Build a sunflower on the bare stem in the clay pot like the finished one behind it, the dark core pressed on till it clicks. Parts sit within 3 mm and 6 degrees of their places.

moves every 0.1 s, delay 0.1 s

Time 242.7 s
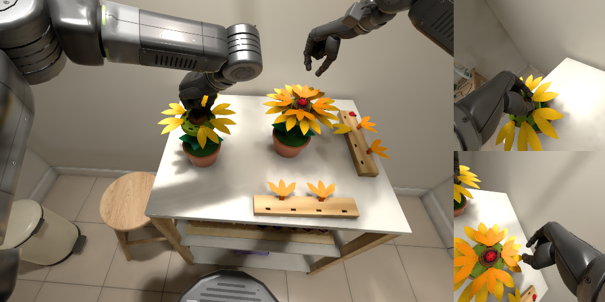C553 R558577378500600500442500582007t515531624i516562626m507544574r490540566l479539559e609544291 L486592360502598518592505462002t515465625i516440625m507456572r490459564l479461558e437526315 E505549

Lt500501500i500499500
Lt500502500i500498500
Lt500502500i500498500
Lt500503500i499497500
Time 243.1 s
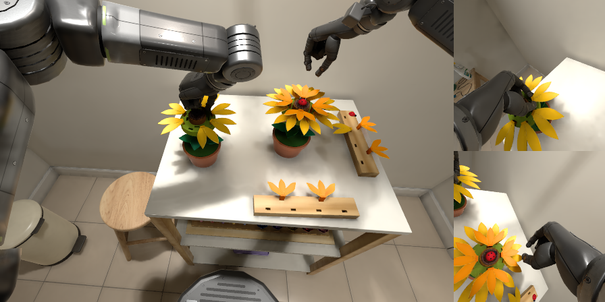C553 R558577378500600500442499582007t515531624i516562626m507544574r490540566l479539559e609544291 L486592360502598518592505462003t515466625i516440625m507456572r490459564l479461558e437526315 E505549

Lt500503500i499499500m500500501r500500501l500500501
Li500499500m500500502
Lr500500501
Lr500500501
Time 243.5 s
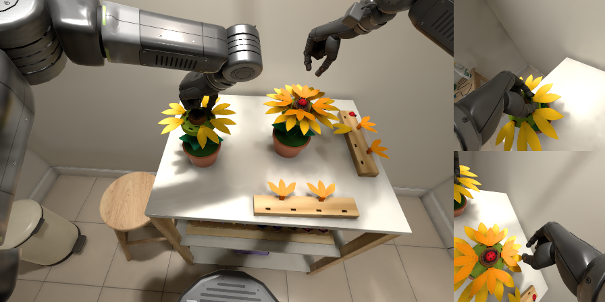C553 R558577378500600500442499582007t515531624i516562626m507544574r490540566l479539559e609544291 L486592360502598518592505462007t514469625i515438625m507456573r490459565l479461559e437526315 E505549

hold
hold
R510500498500504500500t500496500i499505500 L499496499
R523504497500508500500 L499493499
R535515497500512500500t500496500 L500490498
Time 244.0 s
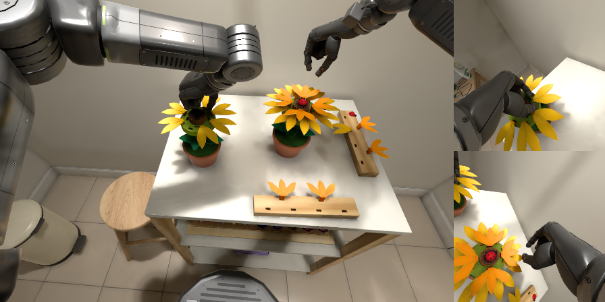C553 R559577377500600500444500583008t515531624i515563626m507544574r490540566l479539559e609544290 L486592360502598518592505462008t515469625i516437625m507456574r490459566l479461559e437526315 E505549

R540527497500515500500 L499487499500501500500
R542535497500517500500 L492483504499507500500
R542538496500517500500 L484480511498512500500
R540539496500516500500 L477478515497516500500
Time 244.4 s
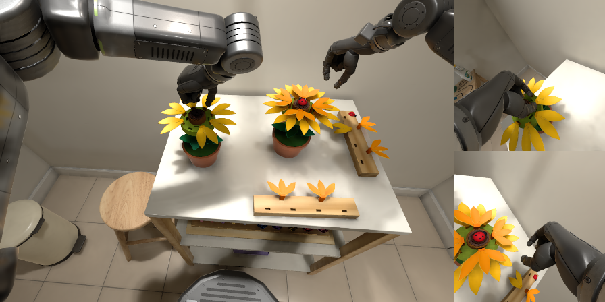C553 R575586377500600500461500592014t515527624i515567626m507544574r490540566l479539559e616549284 L485587361502599517591505459008t515469625i516437625m507456574r490459566l479461559e435524314 E505549

R538539497500516499500e511513486 L473478517496518501500
R538539497500517499500e509511488 L472478518497519501500
R537539497500516500500e507511490 L472480519497519502500
R533537497500514500500 L472481519497519502500
